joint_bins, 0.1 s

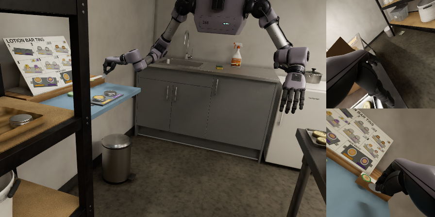R joints -16 31 99 -37 -85 97, 333 -598 110, 5 -49 -87, 10 -86 49, 0, tips 15 39 125, 21 49 125, 5 49 124, -12 43 56, -28 40 51. L joints -3 39 113 31 -69 15, 473 425 138, 0 0 -100, -100 0 0, 96, tips 15 12 123, 26 -105 124, 5 -106 125, -16 -106 122, -40 -102 103. Torso joints 694. Base. Camera 1556 363 424, -86 -39 -33, -43 90 7

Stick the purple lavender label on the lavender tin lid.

139 115 123 116 131 119 0 128 128 128 128 128 128 128 128 128 128 128 128 128 128 128 128 128 128 128 128 128 255 128 128 128 128 128 128 128 128 128 128 128 128 128 128 128 128 128 128 128
